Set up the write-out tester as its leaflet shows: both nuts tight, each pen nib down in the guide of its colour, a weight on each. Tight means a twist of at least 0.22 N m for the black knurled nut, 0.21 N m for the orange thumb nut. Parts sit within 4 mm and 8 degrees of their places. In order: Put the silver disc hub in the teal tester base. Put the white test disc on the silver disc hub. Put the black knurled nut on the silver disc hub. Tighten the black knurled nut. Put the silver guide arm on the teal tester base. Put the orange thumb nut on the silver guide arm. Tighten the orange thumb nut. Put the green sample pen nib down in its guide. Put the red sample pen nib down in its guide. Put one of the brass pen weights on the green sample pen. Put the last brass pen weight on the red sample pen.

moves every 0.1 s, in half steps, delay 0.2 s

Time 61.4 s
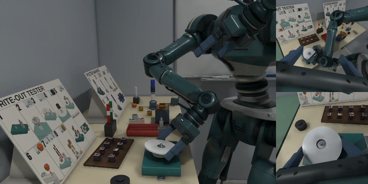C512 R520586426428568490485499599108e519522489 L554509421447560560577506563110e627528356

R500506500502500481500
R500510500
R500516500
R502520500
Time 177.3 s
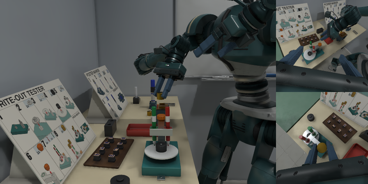C512 R521548454459582460429499570027e510526539 L554509421447560560577506563110e627527356

R513494487
hold
hold
hold
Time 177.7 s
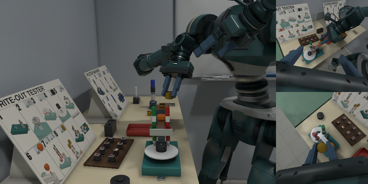C512 R528546447465582455420499559027e509526532 L554509421447560560577506563110e627527356

hold
hold
R500502502
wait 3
R489498488498500499500
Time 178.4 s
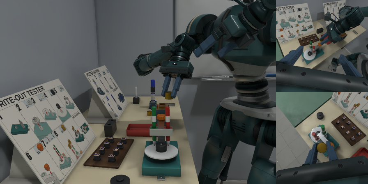C512 R528547447465582455420499560027e510527532 L554509421447560560577506563110e627527356

R476498477497500497500
R468498470
R466500469
R466504467
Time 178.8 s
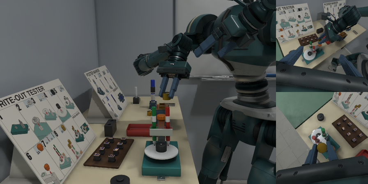C512 R525546444467582454420501560027e509526532 L554509421447560560577506563110e627527356

R466508469
R469508472
R474508475
R481506480
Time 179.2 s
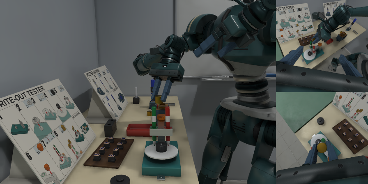C512 R519548438467582454420501560027e509526529 L554509421447560560577506563110e627527356

R487504487
R495504495
R498506499
R500510500
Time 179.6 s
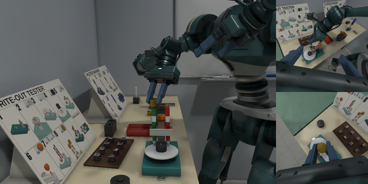C512 R514549433467582454420501560027e509526527 L554509421447560560577506563110e627527356

R500512500
R500514500
R500516498
R500514498
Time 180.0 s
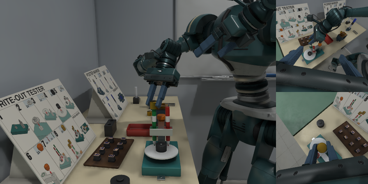C512 R514551433467582454420501560027e509526527 L554509421447560560577506563110e627527356

R501510498
hold
hold
hold
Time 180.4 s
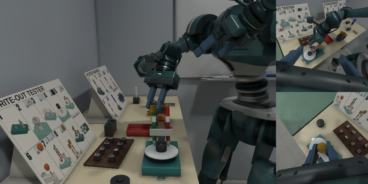C512 R514553433466582453420501560027e510528528 L554509421447560560577506563110e627527356

R500506500501500498514
R500506500501500498513
R500502498
hold
R504486507 L500490500497500497500
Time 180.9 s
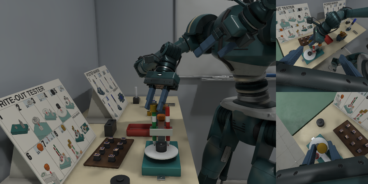C512 R514554433467582454420501560040e510528528 L554509421447560560577506563110e627528356

R513466520 L502474500494500491500
R506450536500496502510 L502458500491500488500
R487444548504490501500 L504448499490500484500
R462444558508486500500 L502450500488500482500
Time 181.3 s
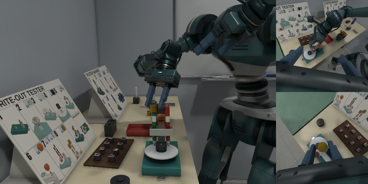C512 R515551434467582454420501560040e510527528 L554507421449563558578505563110e624524355

R443448565510482500500 L501458498491498486500
R437450572510478500500 L502472500494500491500
R440454580510478500500 L502488500497500497500
R448458586512478499500
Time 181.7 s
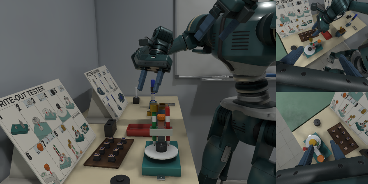C512 R508539446471584455414498552050e507518540 L554497420457573553578501563110e610512352

R454464595513478501500
R464472601513476501500
R471476605512476499500
R478480610512478499500
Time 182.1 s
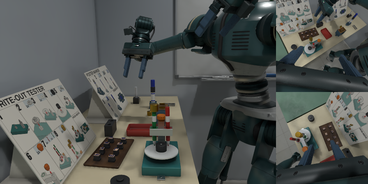C512 R496530465478588458407494536050e509510558 L555495420458574552578500563110e608510352

R485486610513478501500
R491492611511478502500
R495496612510478500500
R500500615512478499500
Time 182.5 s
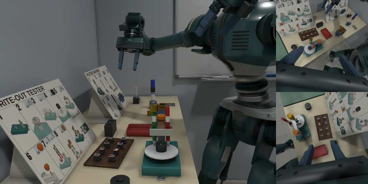C512 R491526488484591462402491519050e518504576 L555495420458574552578500563110e608510352

R505504612513478501500
R510510613513478501500
R514514614513478501500
R521526608512478499500
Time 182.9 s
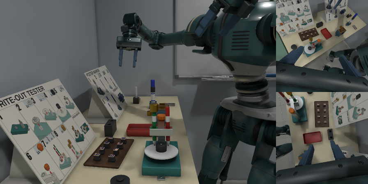C512 R491526512490594467401490503050e533496592 L555495420458574552578500563110e608510352

R525540601514476499500e582456534
R530556592515474501500
R533570581513474501500
R537582570515476501500
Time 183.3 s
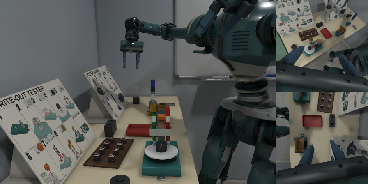C512 R495531535494597475402490485050e552485601 L555495420458574552578500563110e608510352

R538590559515476501500
R538594549512476499500
R536598541512478499500
R537600535513478501500
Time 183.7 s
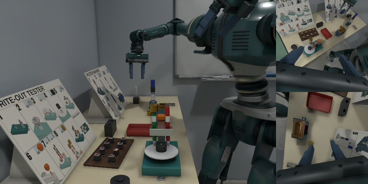C512 R501546549497598482405492469050e563478604 L555495420458574552578500563110e608510352

R538602530513478501500
R538600530511478502500
R536598531510480500500
R531588526510482500500
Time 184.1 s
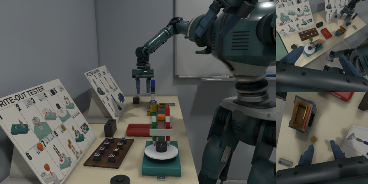C512 R511570559499600492413495450050e562476603 L555495420458574552578500563110e608510352

R525570521508486500500
R517546512506490501500
R508518506
hold
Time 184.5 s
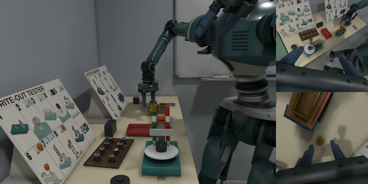C512 R517588564500600498421499439050e556480602 L555495420458574552578500563110e608510352

hold
hold
R498518500
R497536503
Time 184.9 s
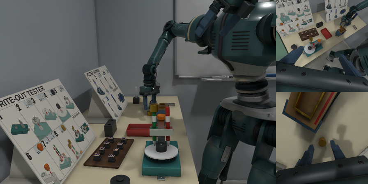C512 R518591565500600500422500437050e555481602 L555495420458574552578500563110e608510352

R497544503
R499538502
R500522500
hold
